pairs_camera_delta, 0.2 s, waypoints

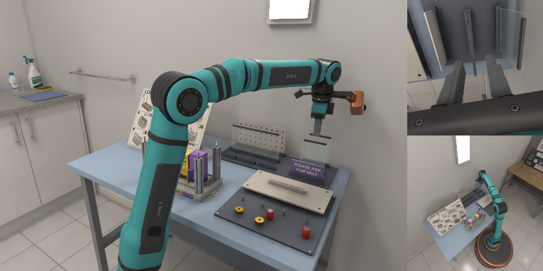R 428 -17 1039, 6 90 44, 46 -42 78, 28. Base. Camera 1377, -1 -93 -37

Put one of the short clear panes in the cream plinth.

position x=+1 y=-3 z=+2 rotation rx=-4.2 ry=+5.3 rz=+5.6 | base forward=+0 left=+0 turn_left=+0.0
